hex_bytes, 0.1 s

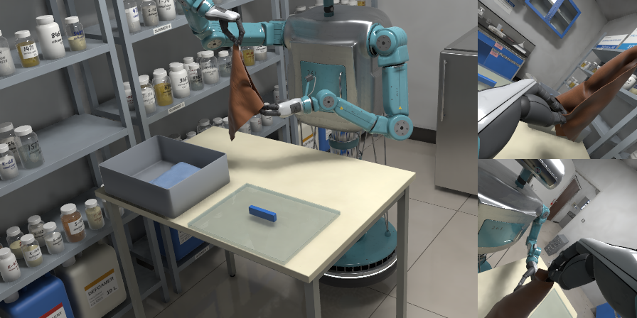R -63 478 1871, 20 98 -6, 94 -21 -28, 0, tips 18 46 122, 24 53 125, 5 48 122. L 4 718 1849, -85 13 51, 51 1 86, 0, tips 13 -42 125, 22 -49 125, 7 -49 126. Base. Camera 953, -5 44 90, 99 12 0

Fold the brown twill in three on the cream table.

7FE7F383A80E7EE826FFF8008008008008008008008008007EB7E078D7E879B80EFFF800800800800800800800800800800800800
